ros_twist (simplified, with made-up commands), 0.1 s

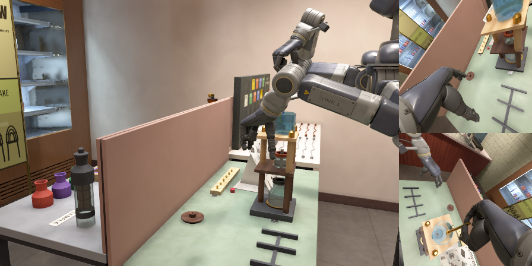R 394 54 527, 0 -1 -100, 76 64 0, 0, tips 18 36 106, 19 54 108, 6 45 64, -10 42 57, -22 42 52. L 418 371 322, 0 0 -100, -77 64 0, 96, tips 15 10 124, 24 -103 125, 6 -103 125, -10 -40 66, -21 -39 60. Base. Camera 263 1254 559, 35 -91 -21, -93 -36 1

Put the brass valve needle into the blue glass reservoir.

right_twist: {linear: {x: -0.007, y: 0.007, z: -0.132}, angular: {x: 0.00, y: 0.00, z: 0.00}}
right_gripper: {position: 0.000}
right_thumb: {thumb_x: 0.000, thumb_y: 0.000, thumb_z: 0.000}
right_index: {index_x: 0.000, index_y: 0.000, index_z: 0.000}
right_middle: {middle_x: 0.000, middle_y: 0.000, middle_z: 0.000}
right_ring: {ring_x: 0.000, ring_y: 0.000, ring_z: 0.000}
right_little: {little_x: 0.000, little_y: 0.000, little_z: 0.000}
left_twist: {linear: {x: 0.000, y: 0.000, z: 0.000}, angular: {x: 0.00, y: 0.00, z: 0.00}}
left_gripper: {position: 0.096}
left_thumb: {thumb_x: 0.000, thumb_y: 0.000, thumb_z: 0.000}
left_index: {index_x: 0.000, index_y: 0.000, index_z: 0.000}
left_middle: {middle_x: 0.000, middle_y: 0.000, middle_z: 0.000}
left_ring: {ring_x: 0.000, ring_y: 0.000, ring_z: 0.000}
left_little: {little_x: 0.000, little_y: 0.000, little_z: 0.000}
cmd_vel: {linear: {x: 0.000, y: 0.000}, angular: {z: 0.00}}
